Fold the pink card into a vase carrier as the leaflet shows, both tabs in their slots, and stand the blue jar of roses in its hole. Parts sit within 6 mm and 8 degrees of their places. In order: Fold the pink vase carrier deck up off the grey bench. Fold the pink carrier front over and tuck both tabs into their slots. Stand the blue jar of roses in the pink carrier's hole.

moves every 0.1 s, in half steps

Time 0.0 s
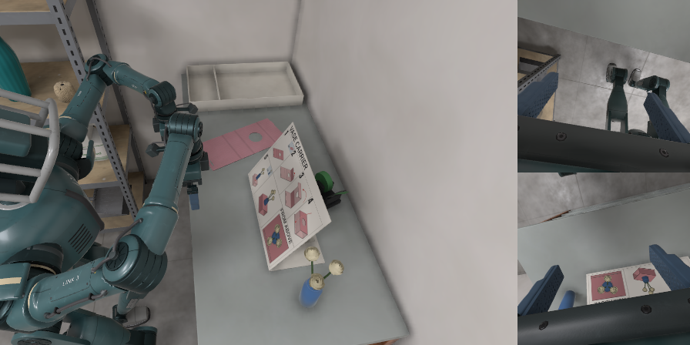C549 R473679388500600499478501598110e461639315 L443704451499600500521501402110e383660494

R500500500500500500460 L500500500500500500466
R500500500500528500460 L500500500500472500500
R500500500500574500460 L500500500500426500500
R500500500500602500460 L500500500500398500500
R500500500500612500460e480472499 L500500500500388500500e496490498
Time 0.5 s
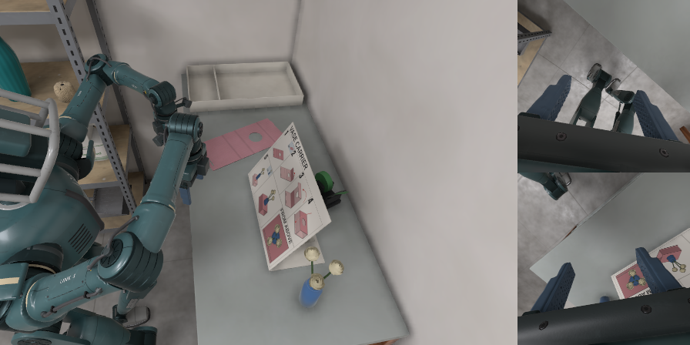C549 R473679388500600499532501595074e460637315 L443704451499600500569501428076e383660494

R500500500500614500461 L500500500500386500500
R498498501500612500500 L500498500500388500500
R498500501500612500500 L500500500500388500500e496490498
R500500500500612500500 L500500500500386500500
R500500500500614500500e473470503 L500500500500386500500
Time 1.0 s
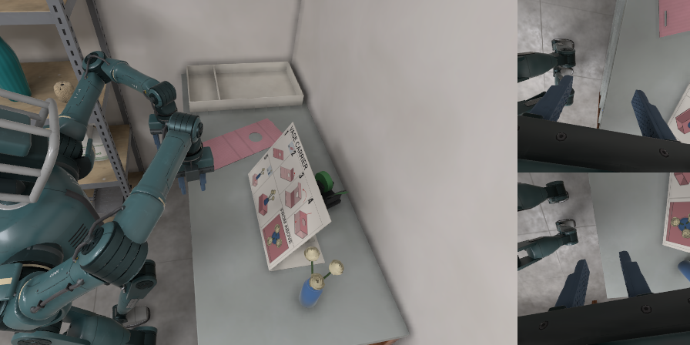C549 R472679388500600499598500520040e454630315 L443704451499600500597501523076e382657494

R500500500500612500500 L500500500500388500500
R501500502500612500500 L500500500502388499500e496490498
R500500500500612500500 L500500500502388499500
R500498500500614500500e466472510 L500500500499386498500
R498500501500614500500 L500500500499386498500e495490496
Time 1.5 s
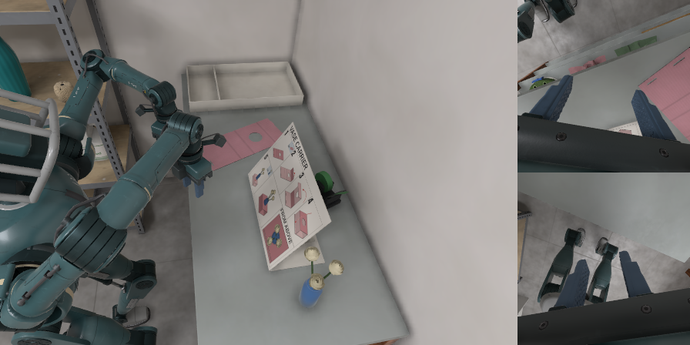C549 R473679388500600499567500425040e447623317 L443704451500600500529500596076e382656493

R498500501500612500500 L500500500500388500500
R500500500500612500500 L500500500500388500500
R502500499500612500500e478484510 L500500500500386500500
R500500500500610500500e490492507 L500500500500388500500
R500502500503588508500e510506493 L509496496490412499500e499506503
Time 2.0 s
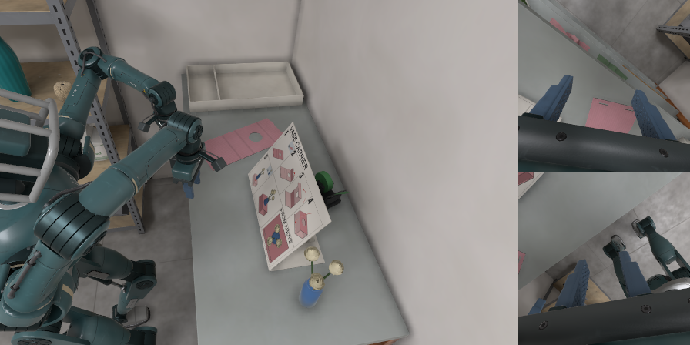C549 R472679388500600500472500404040e440618320 L443704451500600500434500575076e381653492

R501508502510550520500 L523488492476452496500
R502512503517524527500 L534484490467480493500
R502512503520516527500 L537482490465486490500
R502510503519516526500 L535482491464486488500
R502510503519514526500 L535480491465488487500
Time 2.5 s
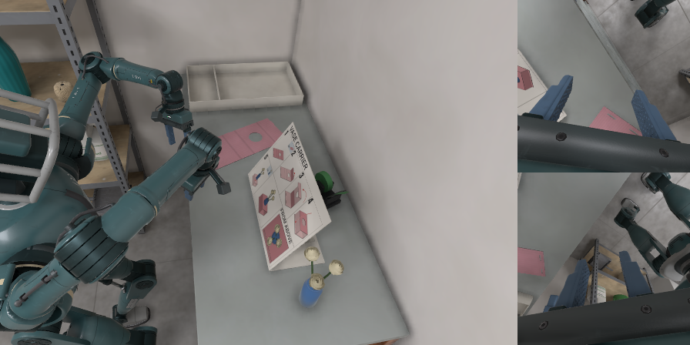C549 R473682388478596518450505413040e448624313 L452700449510595470421526556076e379659495

R503510505520514527500 L538480492466488489500
R506508506520516527500 L538478492466486491500
R506508506520516527500 L538478492465486490500
R505508508522516526500 L537478495465484490500
R505510508520516527500 L538476496465484490500
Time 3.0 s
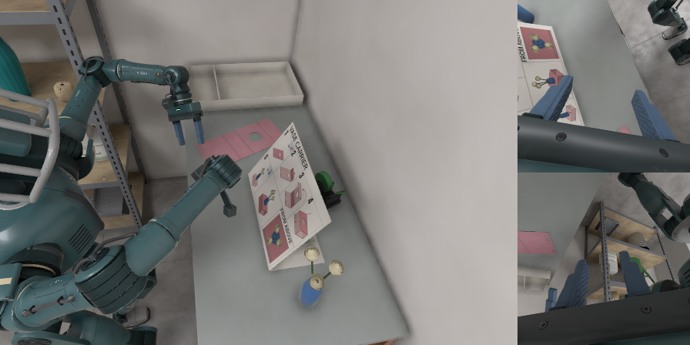C549 R474684390460583540437506423040e456632305 L462694447524579444419548533076e378663496

R507508507519516526500 L541474497465484490500
R507508510519516526500 L542474499467484490500
R507508510520516527500 L542472499467484490500
R508508509520518527500 L543472500466482491500
R511508510521518525500 L544472502466482491500e501508502
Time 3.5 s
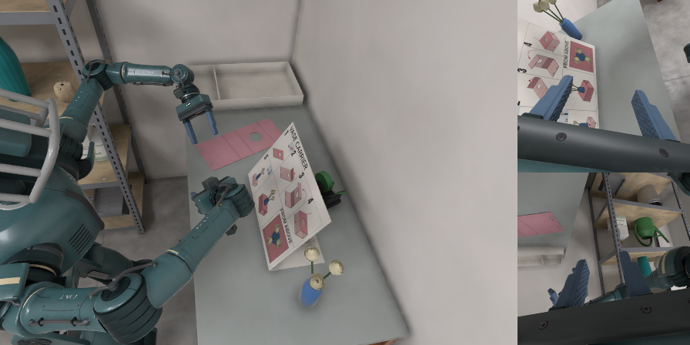C549 R476687393450562560424502435040e462642297 L474687446540556427420560503076e378667497

R510508512521516525500 L545470504467480490500e503504501
R510508512519516526500 L548468507467480490500e503506501
R510510512519518526500 L549468509467480490500e507506500
R512508514519518526500 L550468510468478492500
R509506511515514519500 L550468510470476491500
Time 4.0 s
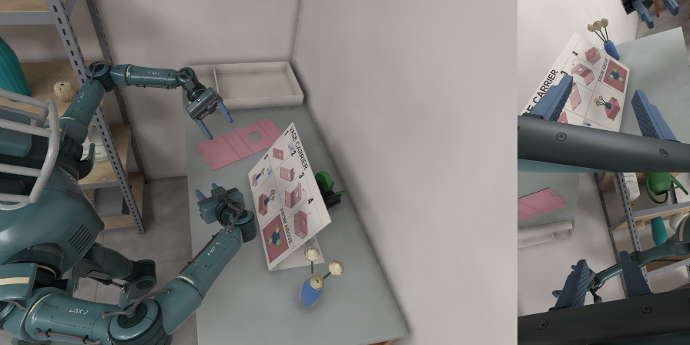C549 R479689396449538577415494447040e467654291 L487678448558530424428562470076e380668497

L552468514470476491500
R500500500501502502500 L553466518470476494500
L554468520471474495500
R500500500 L555470519473472496500
L556474521473470496500
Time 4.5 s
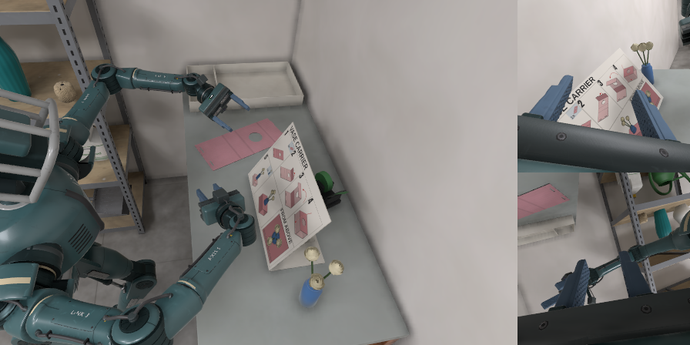C549 R479689397450536579414493449040e467656290 L501670453576507435442554438076e384670496

L556478523475470498500
L555484526477468501500
L556488528479468504500
L555496529478468507500
L539500523484476505500
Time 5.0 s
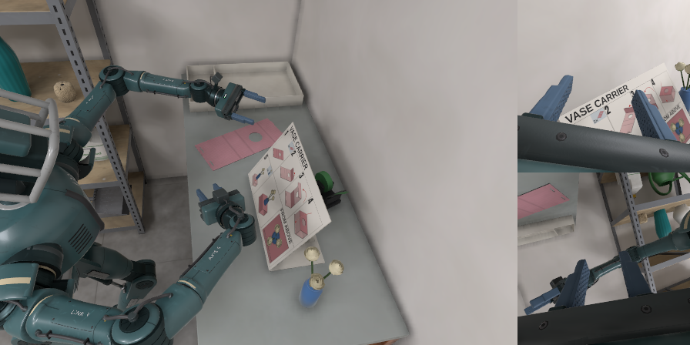C549 R479689397450536579414493449040e467656290 L516667460591499459462537415076e391670495

L517500511494488502500
hold
hold
L500500500
B500501500
B502505499
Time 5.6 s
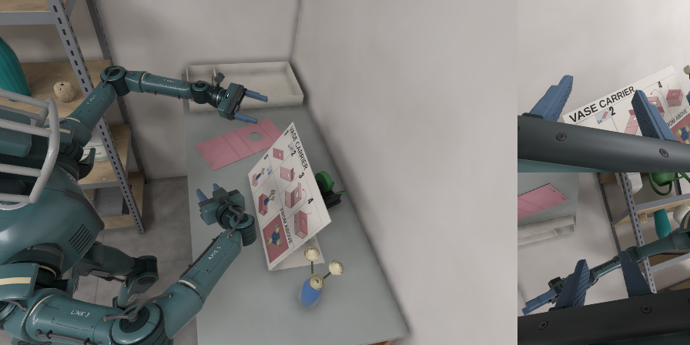C549 R479689397450536579414493449040e467656290 L517667461592499462465536414076e392670495

B504511497
B505516495
B507521494
B508525493
B510529492
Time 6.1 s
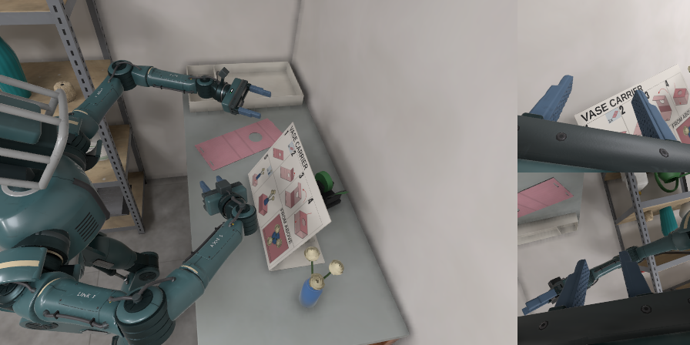C549 R481689405452536580413493451040e467656298 L520667469592499460463536414076e396670504

B511532491
B511534491
B512536490
B512537490
B512537490
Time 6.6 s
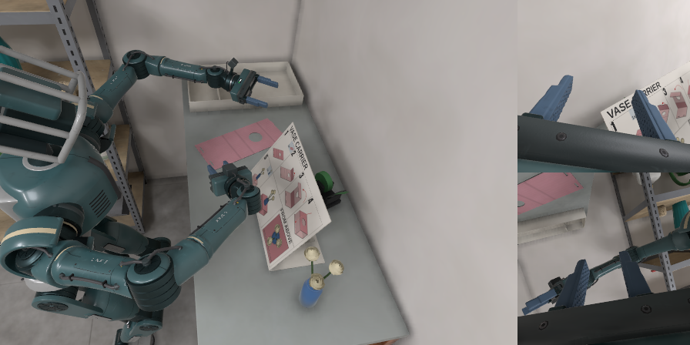C549 R485689422455536582412493454040e467656314 L526667483590499457460536416076e403670522

B512536490
B512535490
B511533491
B510529492
B509526493
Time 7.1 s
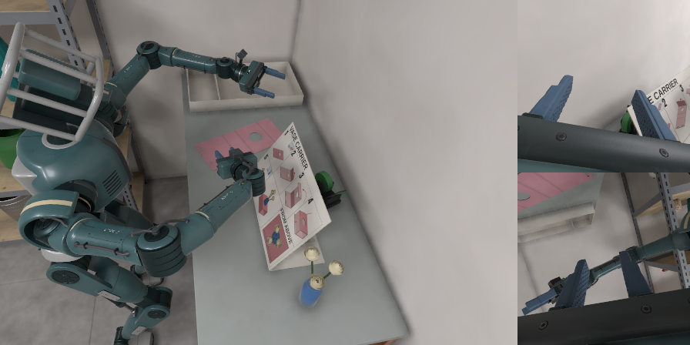C549 R489689436457536583410493457040e467656330 L532667496589498454457536417076e411670540

B507522494
B506517495
B504512497
B502507498
hold
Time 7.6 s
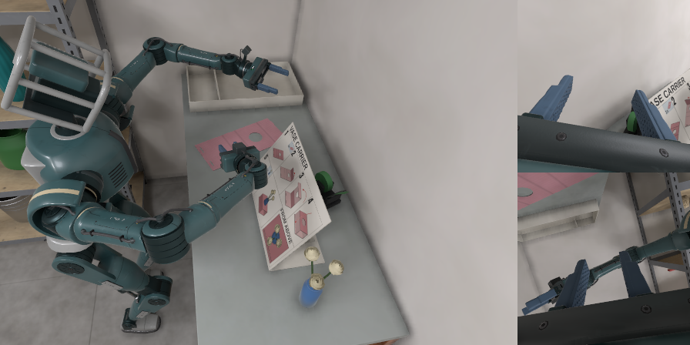C549 R490689442458536584410493458040e467656337 L535667502588499452456536418076e414670548

hold
hold
hold
hold
R507504510507510510500 L499536510493486507500
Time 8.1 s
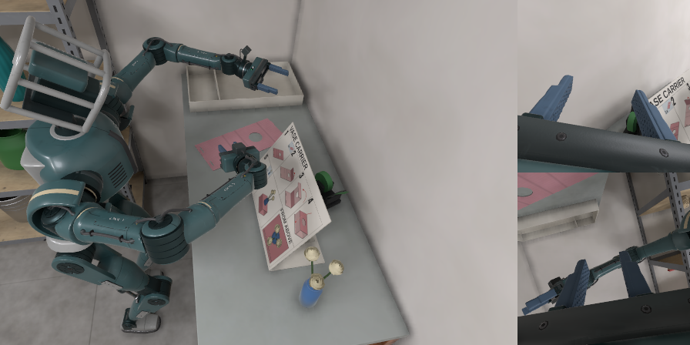C549 R490689442459535584409493459040e467656337 L535667502588499453457535417076e414670548

R514508522516520521500 L497572521487474513500
R517510527518524524500 L495586525485468517500
R518508524518526524500 L492580524486468519500
R517508522518526524500 L488574522487468520500
R518510524518526524500 L487572520488470522500
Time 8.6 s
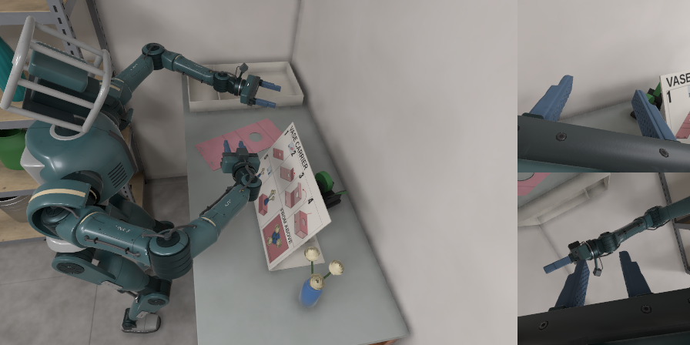C549 R495692449474513596405477478040e469666334 L533688508597510480479518404076e411677550

R518508524518524524500 L486568523488470522500
R520508523518524524500 L485564524489472524500
R520508520516526525500 L484560523489472527500
R520508520515526526500 L484556523490474528500e511486495
R520508520515524526500 L484554523491476530500e513484494
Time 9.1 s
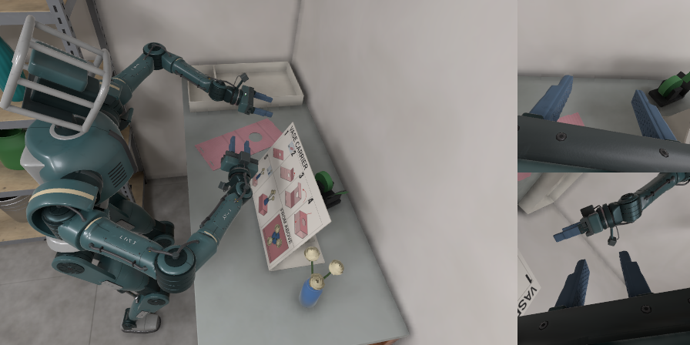C549 R500693455497494600410457494040e470681333 L528705514594533503501506400076e412676550

R520508520516524525500 L483552525489478531500e513486494
R523510521515526526500 L483550525489478531500e513490494
R524506518513526527500 L483548528490478533500e514488493
R524506518511524528500 L481548526489480534500e514490493
R524506515513522527500 L481546526489482534500e514490493
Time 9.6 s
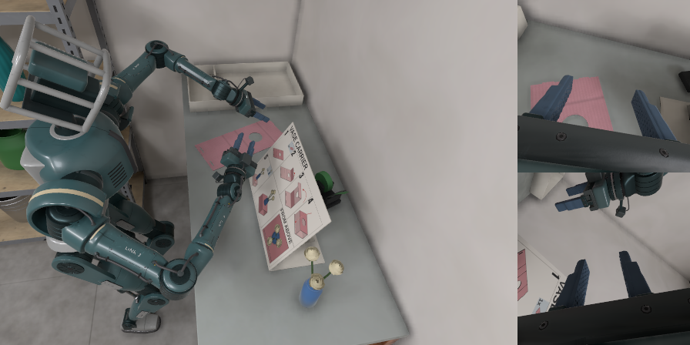C549 R506695460522484596423436507040e468703336 L524718521579560516520499402076e415673548

R519506511510516522500 L481544529487482532500e514490493
R512504504504510514500 L478544529487484532500e516492492
R506500501502506506500 L478544529487484535500
L476544530487484535500
L478542529486486533500
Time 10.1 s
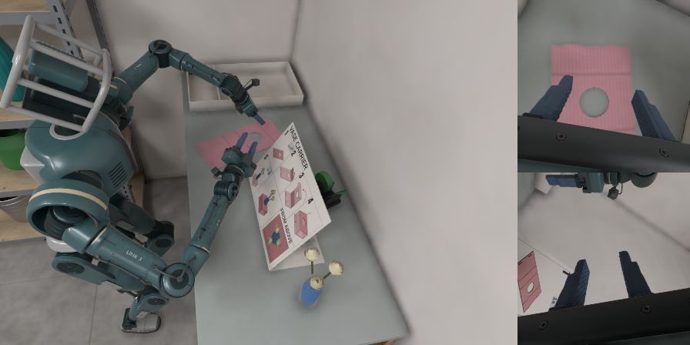C549 R508696461530483594430429510040e465715340 L518730529554583518535497407076e419672546

L475542528486486533500
L475542528485486536500
L474542526485486536500
L476542525484486534500
L475542524484488534500
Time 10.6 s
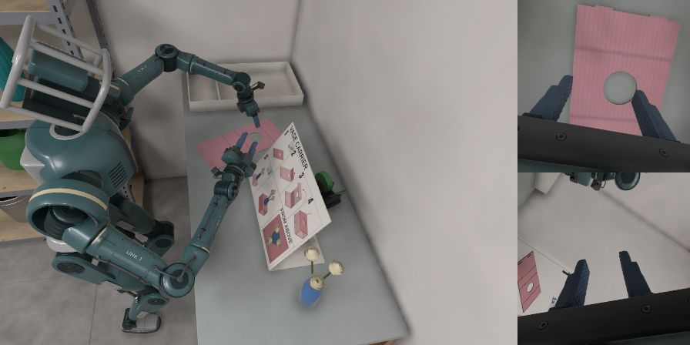C549 R508696461530483594430429510040e465715340 L511741536523597510548498412076e425674543

L478540517483488533500
L482536512485488531500
L489528505489490524500
L494518502494494516500
L497508499497498507500
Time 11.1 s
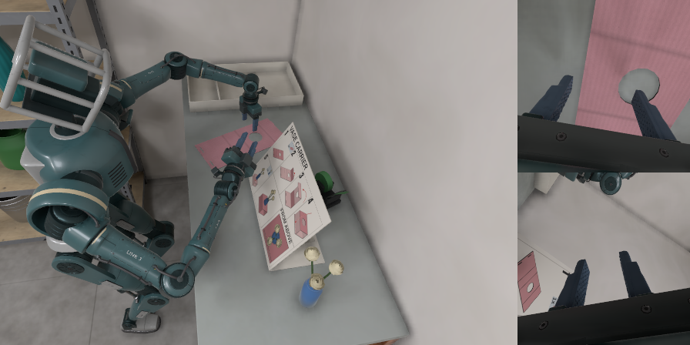C549 R508696461530483594430429510040e465715340 L508749539500600500555500417076e434678538

hold
L500500500500500500500
hold
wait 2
L500504500
L501510502e502494496
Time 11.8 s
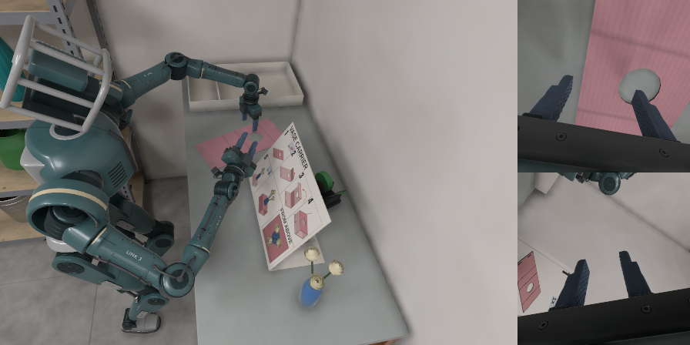C549 R508696461530483594430429510040e465715340 L508749538500600500555500417076e434678537

L499512503e503498498
L499510503
L498512501
L499512503
L499512503
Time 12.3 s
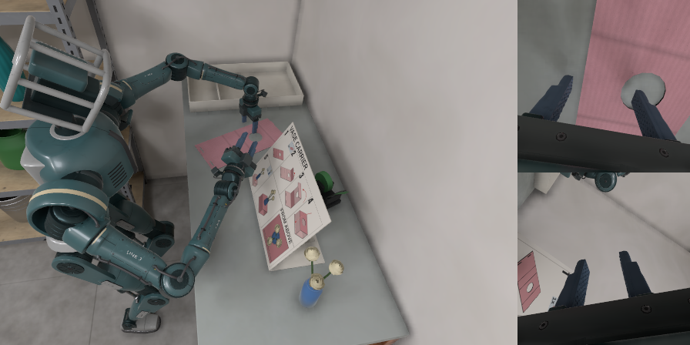C549 R508696461530483594430429510040e465715340 L508752539500600500555500417076e435679537

L498512501
L498512501
L499510503
L499510503
L500510500
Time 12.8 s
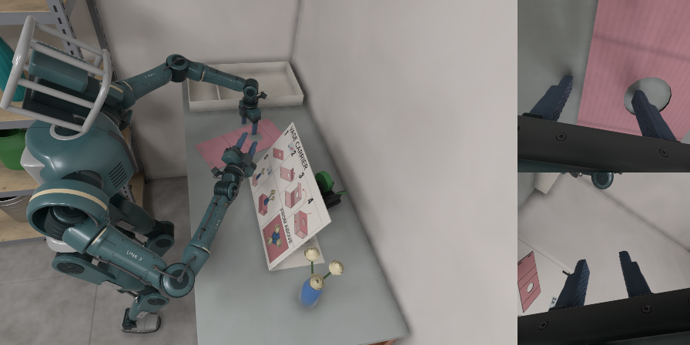C549 R508696461530483594430429510040e465715340 L507755540500600500555500417076e435680537

L500508500
L500508500
L500508500
L500508500
L500500500
hold
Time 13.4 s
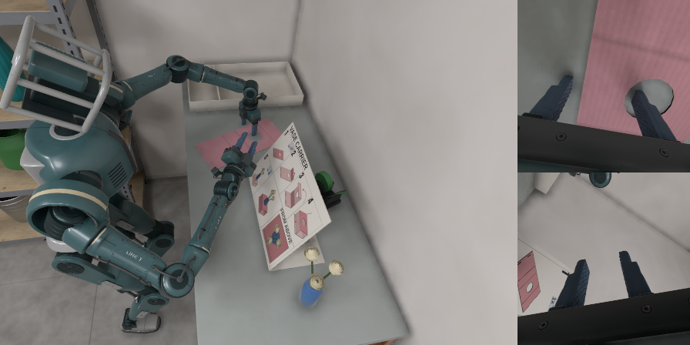C549 R508696461530483594430429510040e465715340 L507757540500600500555500417076e435681537

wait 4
L500504500
L500508500500500500464
hold
hold
hold
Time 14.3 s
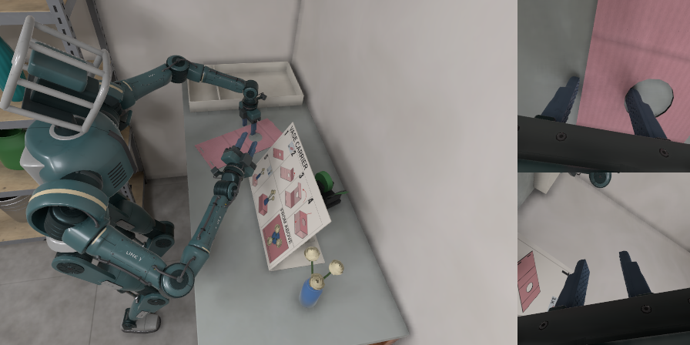C549 R508696461530483594430429510040e465715340 L507757540500600500555500417056e435681537

hold
hold
hold
hold
L495470496506502491500
L490434492511502481500
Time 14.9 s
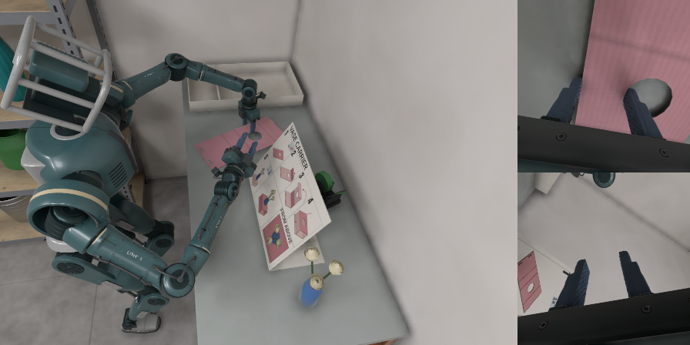C549 R509696461530483594430429510040e465715340 L507753539504600503555500416054e433680538

L482412488516502473500
L477414484519500471500
L477420476519504471500
L482428469516510473500e443474523
L495442463514518477500
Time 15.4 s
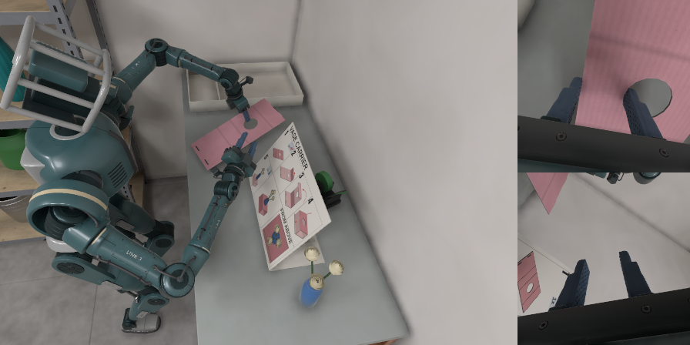C549 R508696461530483594430429510040e465715340 L502731533531593518550500413054e415671548

L508454457511526481500
L514462452506530484500
L513466451505532485500
L512468449505532485500
L510470450505534485500
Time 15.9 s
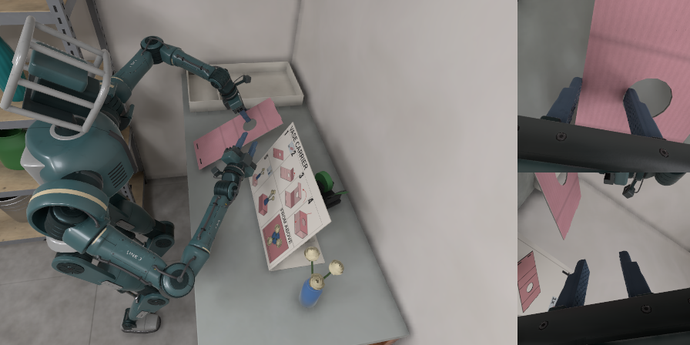C549 R508696461530483594430429510040e465715340 L505721520549586512524500403054e412670549

L507472452503534486500
L501472454502532484500
L495470456501532483500
L490466459500532481500
L481462467499528479500
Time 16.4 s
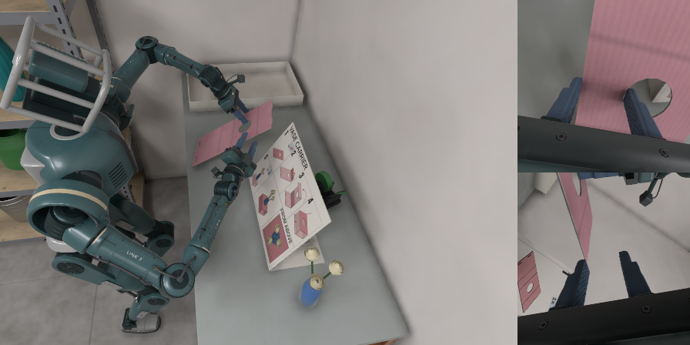C549 R508696461530483594430429510040e465715340 L504713508564577496494500400054e407671551

L474460474497522478500
L481474486499512484500
L494490494
hold
L500502500498500501500
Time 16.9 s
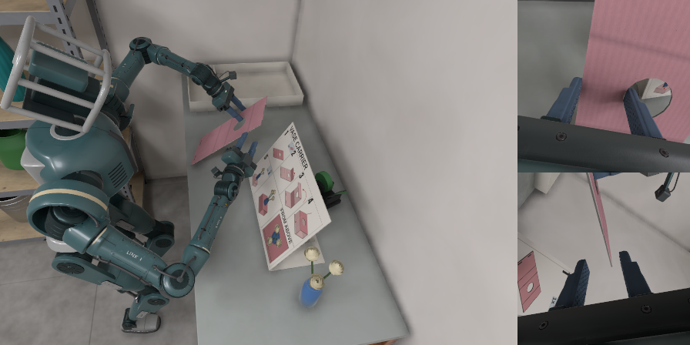C549 R508696461530483594430429510040e465715340 L501708506570571490486500401054e400673553

hold
hold
R503492527
R508486552500502500485
R512486559 L501500502
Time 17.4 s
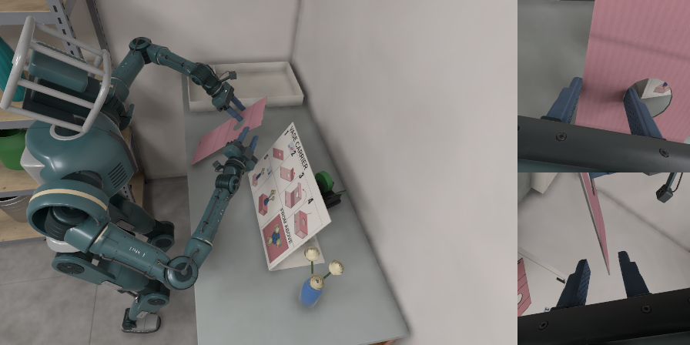C549 R509694469531483594430429510033e466716346 L501709506570571490486500401054e400673553

R513492546
R511492528
R506496517
hold
hold
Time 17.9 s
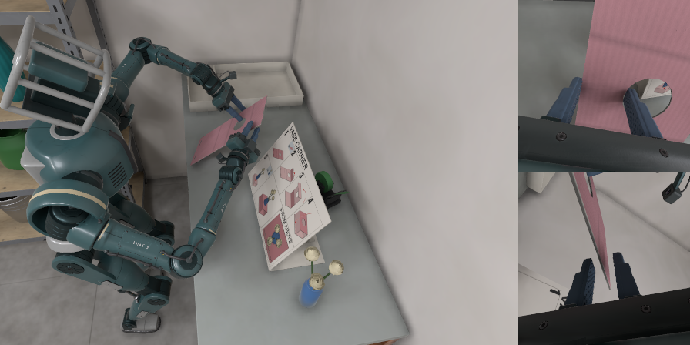C549 R511693474531483594430429510025e468715353 L501709506570571490486500401054e400673553

hold
R500500500500500500475
hold
hold
hold
hold
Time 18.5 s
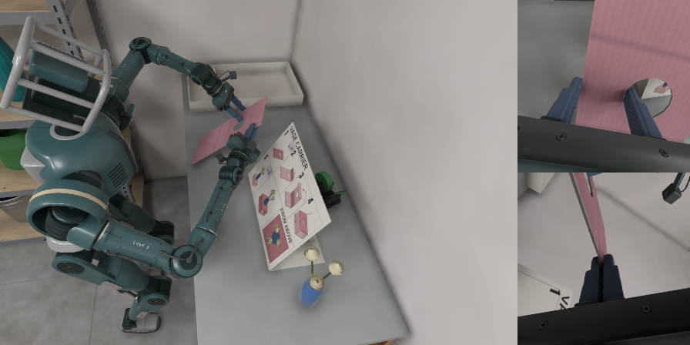C549 R511693474531483594430429510002e468715353 L501709506570571490486500401054e400673553

hold
L500500500500500500516
hold
hold
hold
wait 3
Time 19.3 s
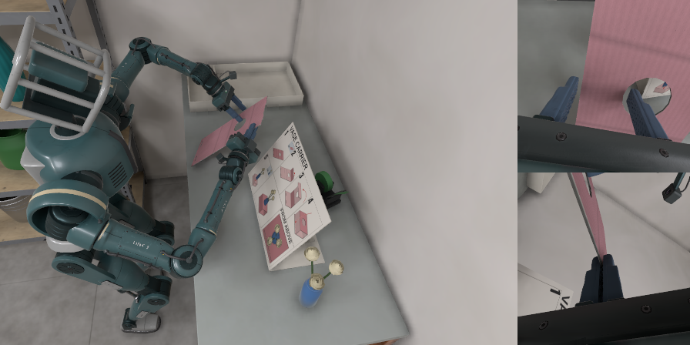C549 R511693474531483594430429511002e468715353 L501709506570571490486499401068e400673553

hold
L487490506500508500500
R500500500 L464476514500522500500
R497500499499500491500 L453478519499532498460
R496502501497500478500 L458498516499536498500
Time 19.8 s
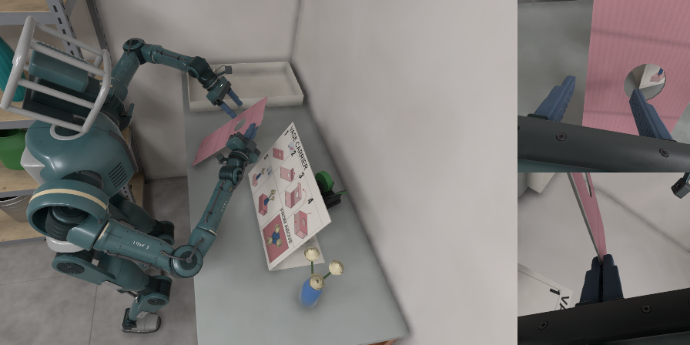C549 R511693474530483594428431511002e468715353 L495705508568570480473499404070e391676554

R496504501495500467500 L467516512500538500500
R494502502492500462500 L471522510500538500500
R491500501494500461500 L471522510499538498500
R491500501494500461500 L468522509499538498500
R491498501494500461500 L468524509500538500500
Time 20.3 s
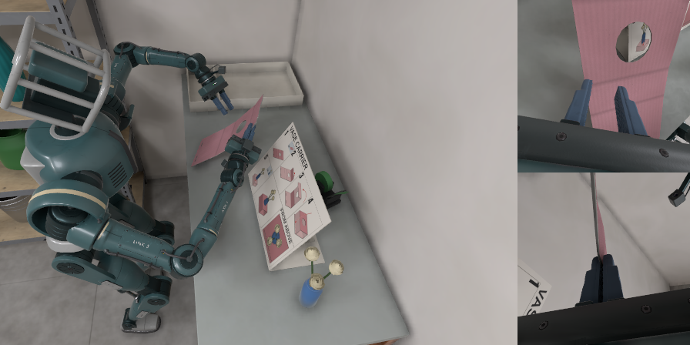C549 R509693475524478595410458513002e469713353 L486710511558570457442499419030e382680554

R491498501492500462500 L468522509500538500500
R491498501492500462500 L468522509499538498500
R491500501493500459500 L469522511499538498500
R491500501493500459500 L469522511499538498500
R491500501494500461500 L468524509500538500500
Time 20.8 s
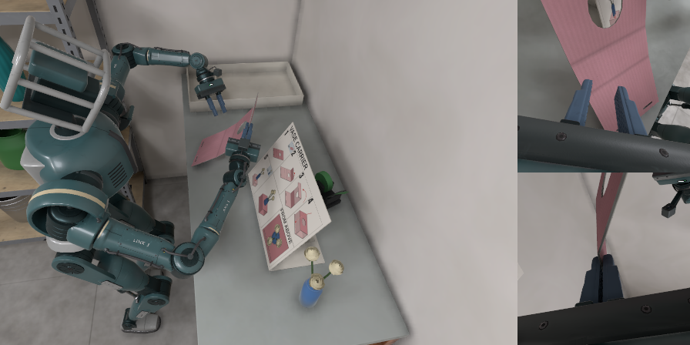C549 R507692475516476596401493514002e470710352 L478716514540568439417499444030e381681554

R491500501494500461500 L468526506500538500500
R492502503494500461500 L472528501499538498500
R492502503494500461500 L476532496499538498500
R489500502494500461500 L477536494499538498500
R489502502494500461500 L477536494500538500500
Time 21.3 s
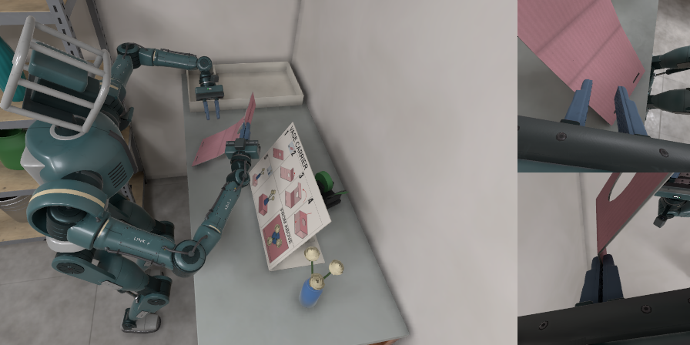C549 R504692475507477597405528513002e471708352 L470724514518567428403499476030e386681555

R491504501494500461500e503492501 L477536494500536500500e535490499
R491504501494500461500 L480536494499536498500
R492504503494500461500 L478534495499538498500
R492506503494500461500 L479532497500532500500
R494506502494502461500 L486522497500522500500
